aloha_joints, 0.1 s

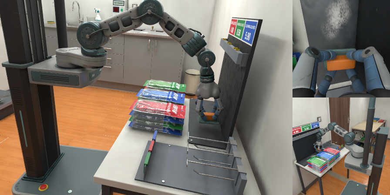R joints 28 -26 58 73 1 36 48, 747 -102 73, 23 -2 -97, 61 -77 16, 41, tips 0 -30 156, 30 0 157, 0 30 157, -31 0 157. Torso joints 573. Base. Camera 525 -979 489, -8 92 -38, 99 11 7
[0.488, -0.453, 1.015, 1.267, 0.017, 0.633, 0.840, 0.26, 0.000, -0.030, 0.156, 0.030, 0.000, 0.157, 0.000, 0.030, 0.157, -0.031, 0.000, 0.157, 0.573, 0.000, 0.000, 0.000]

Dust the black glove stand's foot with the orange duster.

[0.444, -0.395, 1.107, 1.149, -0.005, 0.713, 0.852, 0.17, 0.000, -0.012, 0.149, 0.002, 0.000, 0.143, 0.000, 0.001, 0.142, -0.002, 0.000, 0.142, 0.573, 0.000, 0.000, 0.000]
